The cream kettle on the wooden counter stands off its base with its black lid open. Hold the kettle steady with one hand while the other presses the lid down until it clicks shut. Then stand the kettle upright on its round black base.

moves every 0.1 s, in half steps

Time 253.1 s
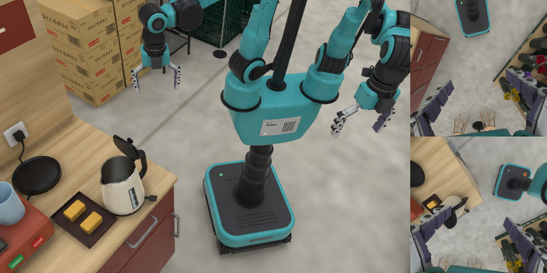C547 R473679468500600500598500521116e563594521 L614656406500600500598500521116e635597511

R502496503500500500497 L502496503500500500497
R498502501499498498500 L490500507498502501500
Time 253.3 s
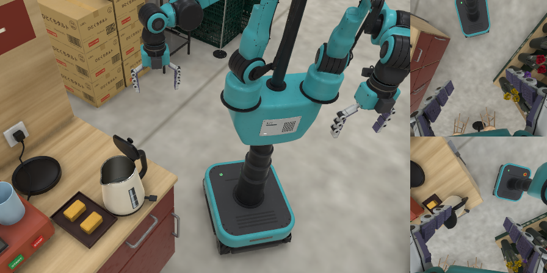C547 R473679468500600500598500521116e563594521 L614656406500600500598500521116e635597511

R494512499497494499492 L469506512498504504492
R488524496495488496500 L438514519495508506500
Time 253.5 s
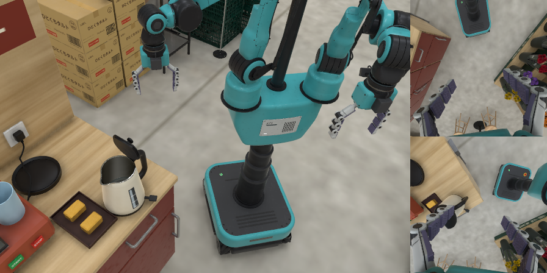C547 R472680468501600499597500523108e562594521 L611657407499600499598501520108e635597512

R483536492492482496492 L408522525493512507495
R476546490491478494500 L385526531492516510500
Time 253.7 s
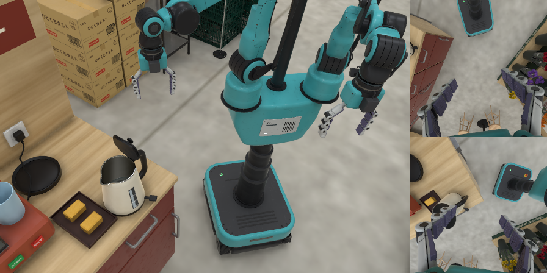C547 R470683467502600497596499528100e560594520 L603659408497600497599503517103e634596513

R472556488490474492492 L373530534491516511494
R471560486490472492500 L368532535492518513500
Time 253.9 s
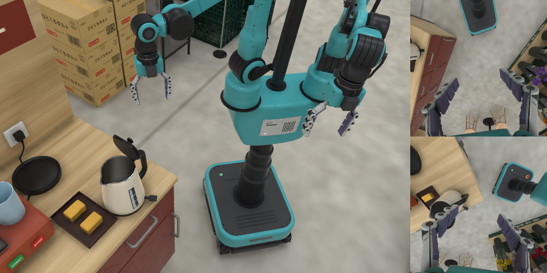C547 R468688466505600495594497535092e556594517 L593661411494600495599506512097e633596515

R470564484490470492493 L367532536490518514494
R470564484490470492500 L365532537490518514500
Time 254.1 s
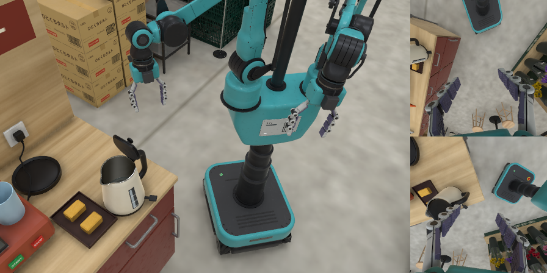C547 R465694464508599493590496543085e550594514 L582664413490599493599510506091e632596516

R468564485487470492492 L365532537490518514495
R468564485487470492500 L365532537490518514500
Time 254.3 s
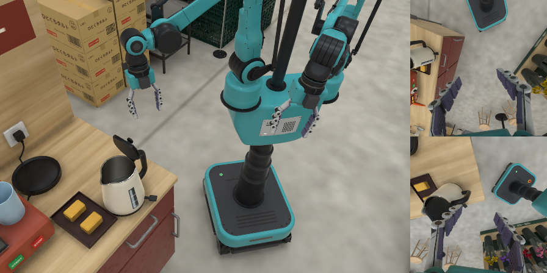C547 R463699462511599490586496551077e544594511 L570667416487599490599513501086e631596516

R468566485487470492493 L364532535492518513494
R468566485489470491500 L364532535492518513500
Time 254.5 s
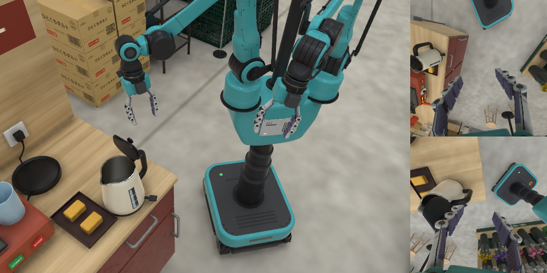C547 R460705461514598488581495558070e537595508 L559670419483598489599517496079e629596516

R467566484489470491492 L364532535490518514495
R467566484490470492500 L365532537490518514500
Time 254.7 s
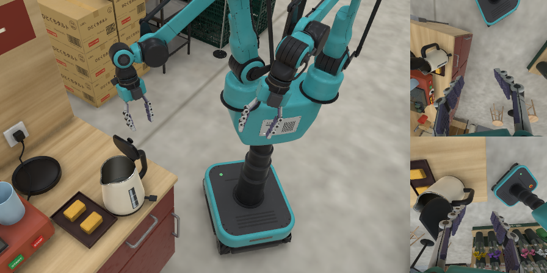C547 R457711459518597486576495565062e530597505 L548673421479597487598520490074e626597515

R468566485488470494494 L365532537490518514494
R469564487488470494500 L365532537490518514500
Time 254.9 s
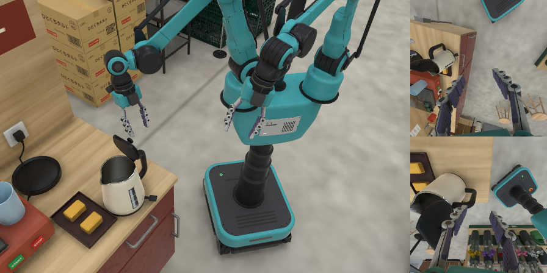C547 R454717458521596485570496572056e523600503 L536676424475596486596523485068e623598514

R471560486487470492496 L365532537490518514495
R472554488490474492500 L365532537490518514500
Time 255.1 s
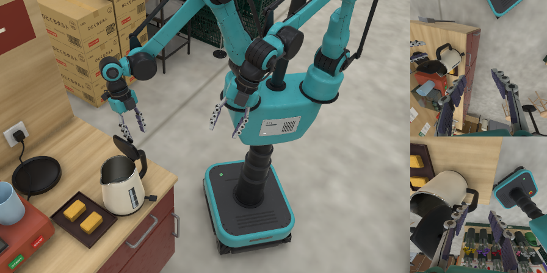C547 R452722457525595484563497578052e516603500 L525679427471594484594525479063e619599512

R478546489491478494500 L364532535492518513494
R483536492494482495500 L364532535492518513500
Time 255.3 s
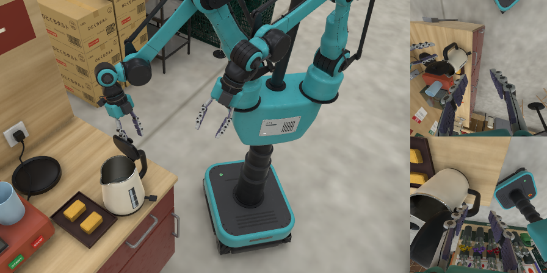C547 R449726456528594483558497581052e510607498 L514682430467593484592528474057e614601511

R488524496495486496500 L367532536490518514495
R493514497 L367532536490518514500
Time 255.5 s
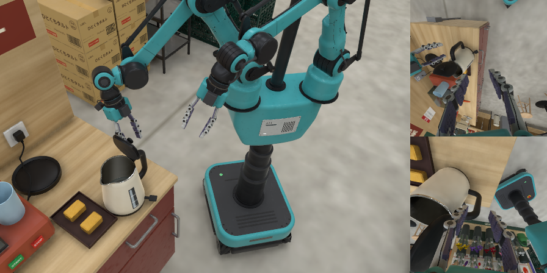C547 R448729455530594483555498584052e507609497 L503685432463591483590530469052e609603509

R498506501497496499497 L367532536490518514494
L364530535490518514500
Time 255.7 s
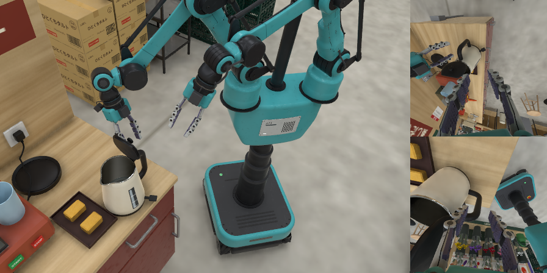C547 R448729455530594483554498584051e506610497 L491688435459590483587532463045e604606508

L364532535490518514496
L370530534490516514500
